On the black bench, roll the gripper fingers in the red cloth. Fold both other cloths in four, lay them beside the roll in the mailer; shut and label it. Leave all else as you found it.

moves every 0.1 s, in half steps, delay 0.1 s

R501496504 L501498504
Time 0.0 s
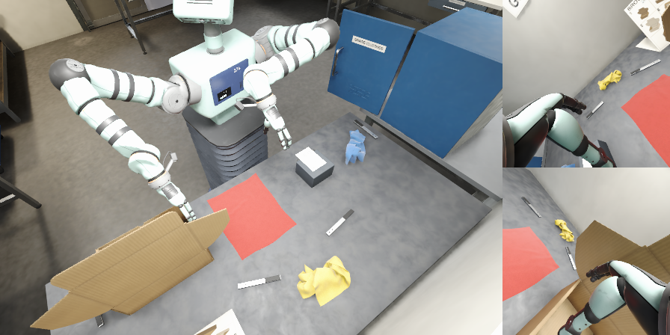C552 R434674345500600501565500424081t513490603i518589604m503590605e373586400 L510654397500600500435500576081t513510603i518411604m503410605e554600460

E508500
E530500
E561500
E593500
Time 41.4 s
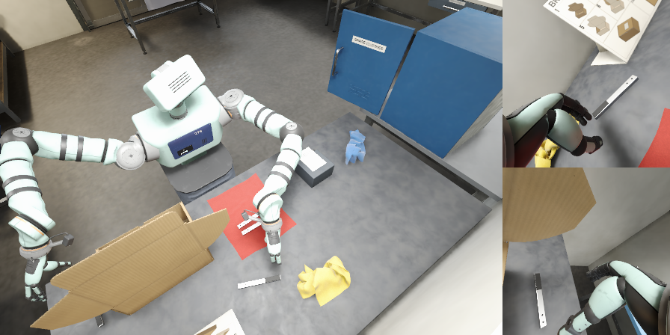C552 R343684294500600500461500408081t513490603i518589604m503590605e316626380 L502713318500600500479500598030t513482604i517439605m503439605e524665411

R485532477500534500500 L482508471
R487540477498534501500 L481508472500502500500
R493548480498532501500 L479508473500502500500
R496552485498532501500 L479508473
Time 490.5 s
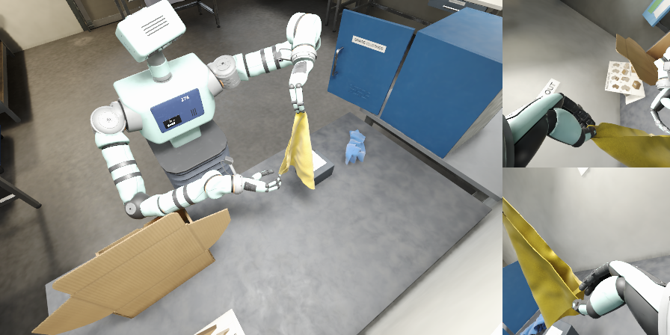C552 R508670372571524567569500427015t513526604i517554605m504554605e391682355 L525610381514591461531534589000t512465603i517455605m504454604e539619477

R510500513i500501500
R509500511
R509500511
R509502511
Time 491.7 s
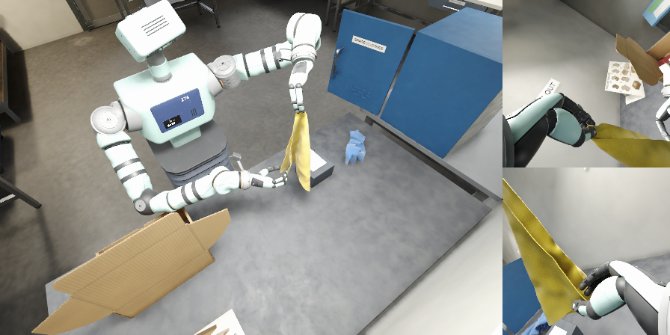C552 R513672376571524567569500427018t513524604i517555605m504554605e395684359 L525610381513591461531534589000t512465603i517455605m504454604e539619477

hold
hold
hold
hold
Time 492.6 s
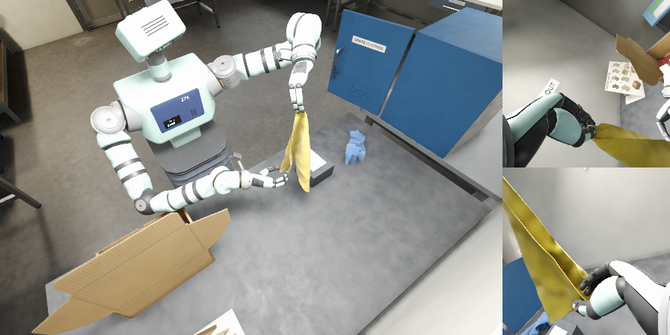C552 R514673377571524567569500427017t513524604i517555605m504554605e396684360 L525610381514591461531534589000t512465603i517455605m504454604e539619477

R503502510t500501500m500499500
Rt500502500i500498500
Rt500506499i500496499m500498500
Rt500502500i500498500
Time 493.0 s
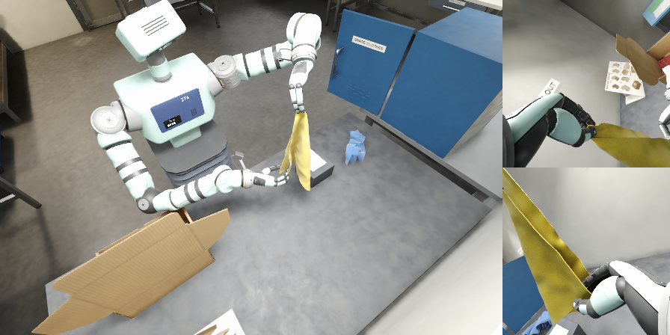C552 R515673378571524567569500427012t513527604i517552605m504553605e397685361 L525610381513591461531534589000t512465603i517455605m504454604e539619477

Rt500501500m500499500
Rt500504499i500497500m500498500
Rt500499500i501500500m499500500
Rt500504499i500497499m500499500
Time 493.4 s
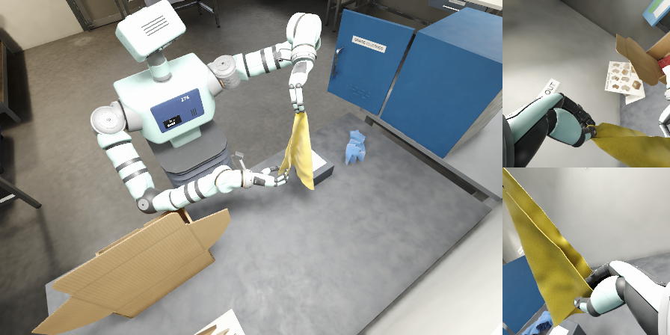C552 R515673378571524567569500427007t513531604i518549605m504551605e397685361 L525610381513591461531534589000t512465603i517455605m504454604e539619477

Rt500500501i500498500m500497500
Rt500501500m500499500
Rt500505499i500496499m500498499
Rt500499500i500501500m500500501
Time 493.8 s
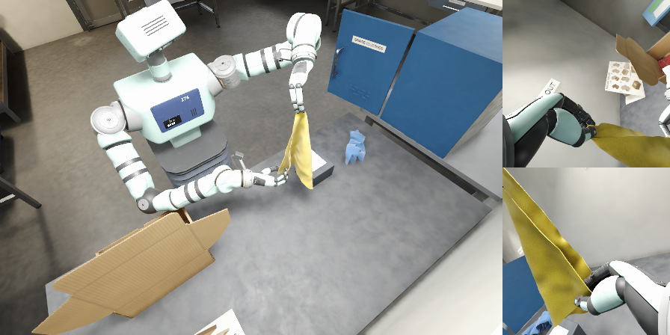C552 R515673378571524567569500427005t513531604i518547605m503549605e397685361 L525610381514591461531534589000t512465603i517455605m504454604e539619477

Rt500503499i500499499m500499499
Rt500505498i500497499m500498499
Rt501507498m500497499
hold
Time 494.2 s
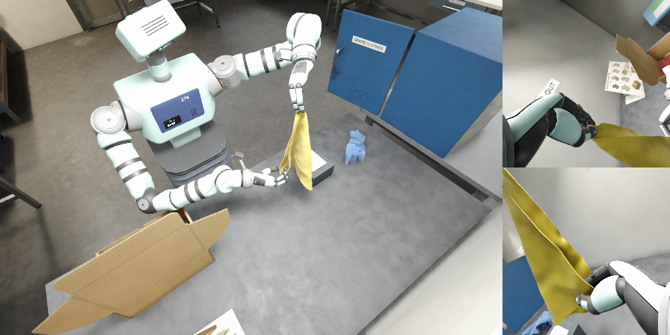C552 R515673378571524567569500427000t513534603i518546604m503548604e397685361 L525610381513591461531534589000t512465603i517455605m504454604e539619477

hold
Ri499496499
hold
Rm500499500
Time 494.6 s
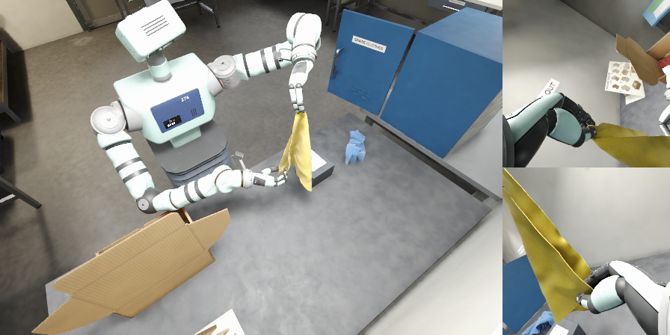C552 R515673378571524567569500427000t513535603i517546605m503547604e397685361 L525610381513591461531534589000t512465603i517455605m504454604e539619477

Rt501505498
hold
Ri500495498
hold
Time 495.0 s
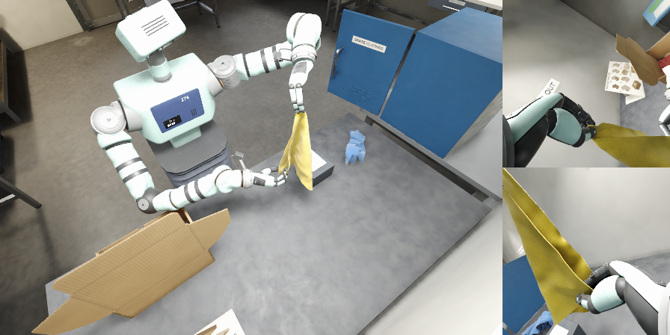C552 R515673378571524567569500427000t513535603i517546605m503546604e397685361 L525610381513591461531534589000t512465603i517455605m504454604e539619477

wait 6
Rt501509497i499493498m500498499
Rt501511496i499492497m500497498
Rt501510496i499493497
Rt501504499i500497499m501500500
Rt501495501i501504500m500505501
Rt501491502i501506501m500506502
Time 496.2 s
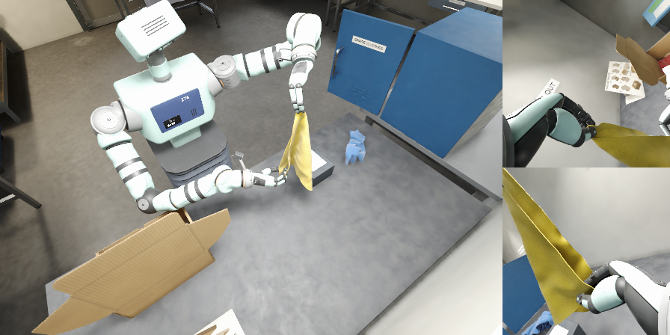C552 R515673378571524567569500427000t512535603i517546605m504546604e397685361 L525610381513591461531534589000t512465603i517455605m504454604e539619477

Rt500490501i500506500m500506501
Rt500494501
Ri500501500m500501500
hold
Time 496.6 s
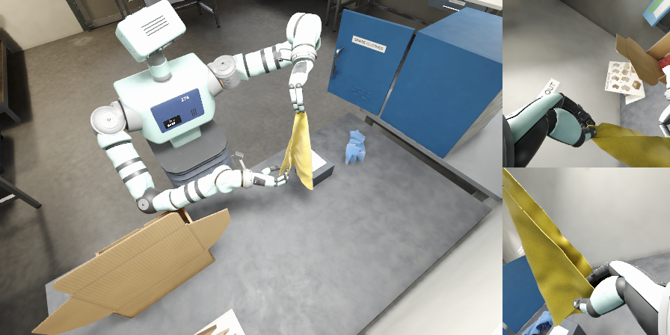C552 R515673378571524567569500427013t513527604i517552605m504552605e397685361 L525610381513591461531534589000t512465603i517455605m504454604e539619477

Rt500499500i500502500m500502500
R494496499m500502500
R490494493
R483492488t500499500
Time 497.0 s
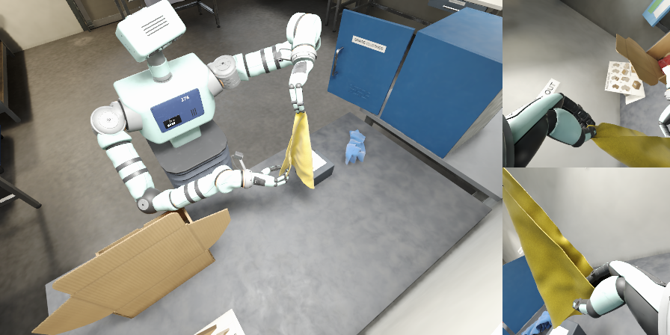C552 R514673378571524567569500427015t513526604i518553605m504554605e396685360 L525610381513591461531534589000t512465603i517455605m504454604e539619477

R478490484
R477490483
R478490484
R479490486500500500500
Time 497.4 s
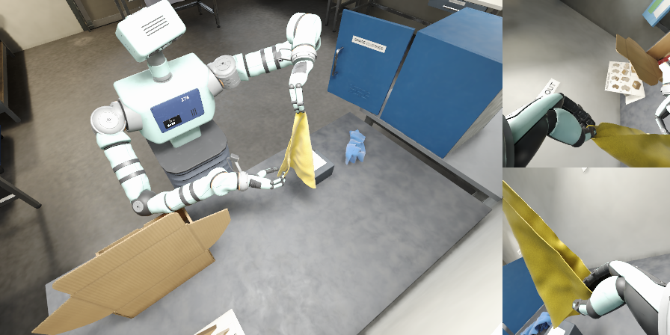C552 R510672374571524566568500427016t513525604i518554605m504554605e392684357 L525610381513591461531534589000t512465603i517455605m504454604e539619477

R481488485500504503500
R483482488498514504500
R486478491496522505500
R490474493495526506500
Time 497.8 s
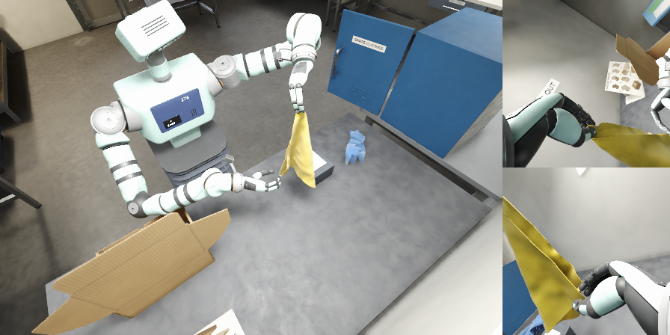C552 R507669371575526561563501422016t513525604i518554605m504554605e391686359 L525610381513591461531534589000t512465603i517455605m504454604e539619477

R491474492495530506500
R491474494495530506500e523510523
R491476494496526505500e519496508
R494482495498518504500e512490499
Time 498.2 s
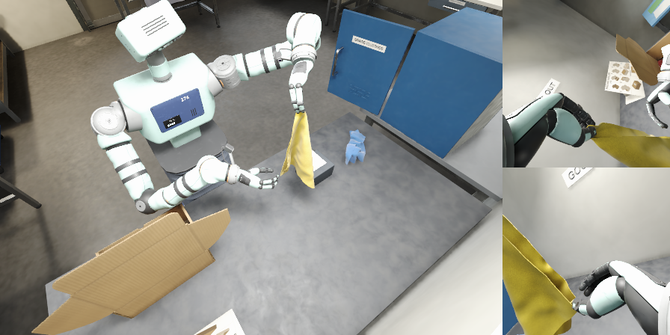C552 R506665369583532545547501412016t513525604i518554605m504554605e394689363 L525610381513591461531534589000t512465603i517455605m504454604e539619477

R496488498498510501500e508492497
R496492501
hold
hold
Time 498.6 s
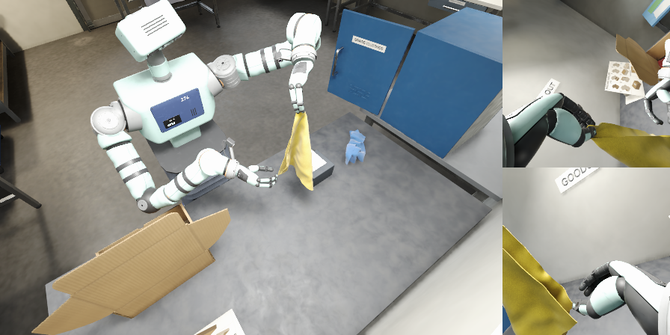C552 R505663368587534537539500408016t513525604i518554605m504554605e396687362 L525610381513591461531534589000t512465603i517455605m504454604e539619477

hold
hold
Re500494493
Re494472469
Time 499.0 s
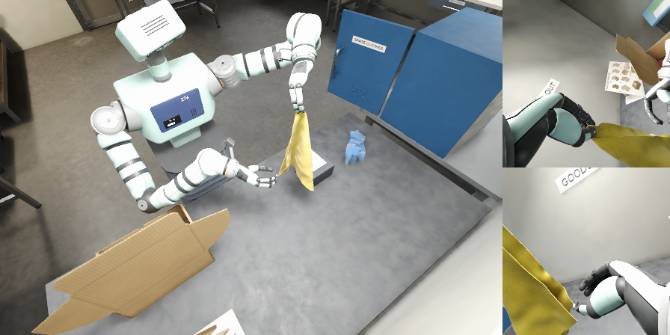C552 R505663368587534537539500408016t513525604i518554605m504554605e396687362 L525610381513591461531534589000t512465603i517455605m504454604e539619477

Re487450450
Re486436445
Re490440454
hold
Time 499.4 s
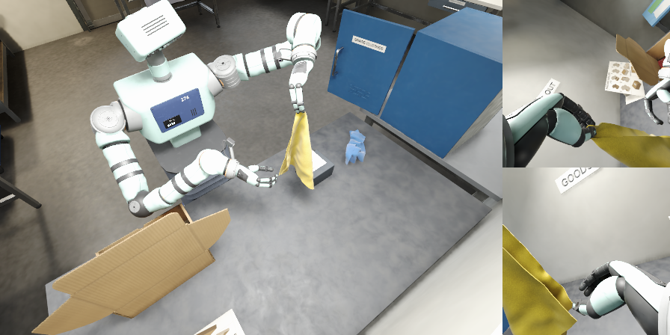C552 R505663368587534537539500408016t513525604i518554605m504554605e393675351 L525610381513591461531534589000t512465603i517455605m504454604e539619477

hold
hold
hold
hold
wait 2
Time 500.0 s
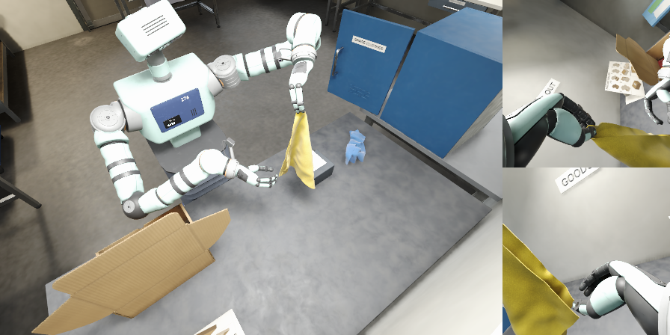C552 R505663368587534537539500408016t513525604i518554605m504554605e392675351 L525610381514591461531534589000t512465603i517455605m504454604e539619477

hold
hold
R498498501
R500498500
R500500500
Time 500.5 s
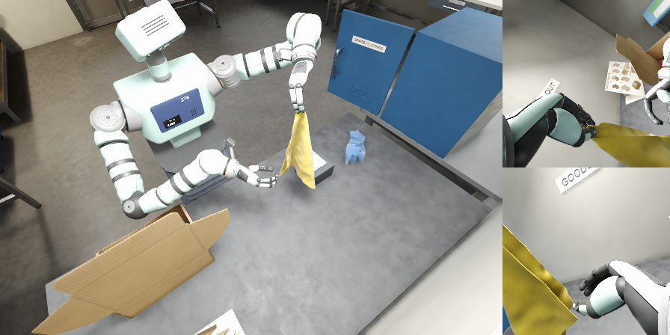C552 R505663368586534537539500408016t513525604i518554605m504554605e393675351 L525610381513591461531534589000t512465603i517455605m504454604e539619477

R504500499
R510502500
R513504500
R512504499
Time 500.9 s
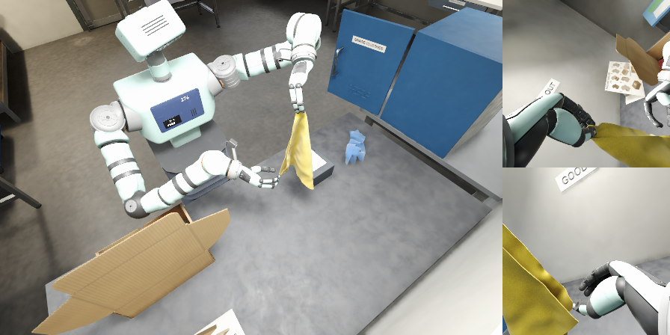C552 R508664367586534537539500408016t513525604i518554605m504554605e394675352 L525610381514591461531534589000t512465603i517455605m504454604e539619477

R510502500e510492500
R510502500
R510502503
R509502506
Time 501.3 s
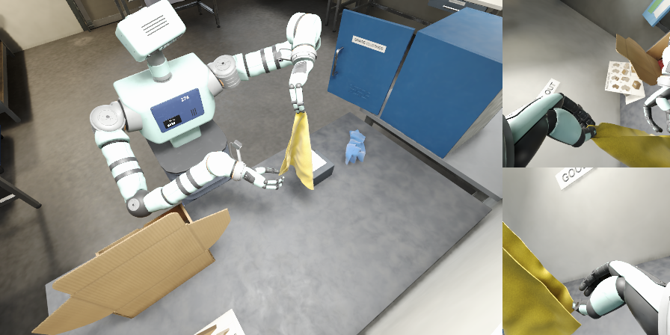C552 R511666367586534537539500408016t513525604i518554605m504554605e397674352 L525610381514591461531534589000t512465603i517455605m504454604e539619477

R509502506
R509502506
R509502506
R509502506
